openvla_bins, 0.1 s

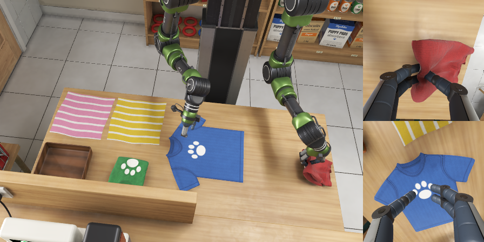R 29 41 1447, -4 55 83, 40 -76 52, 29, tips 0 -24 146, 12 22 147, -12 22 147. L 553 180 1441, -2 56 83, 99 13 -6, 3, tips 0 9 143, 12 -12 145, -12 -10 145. Base. Camera 1356, 4 -56 -83

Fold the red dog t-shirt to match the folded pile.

128 128 128 128 128 128 58 128 128 128 128 128 128 128 128 128 130 126 125 127 126 129 0 128 128 128 128 128 128 128 128 128 128 128 128
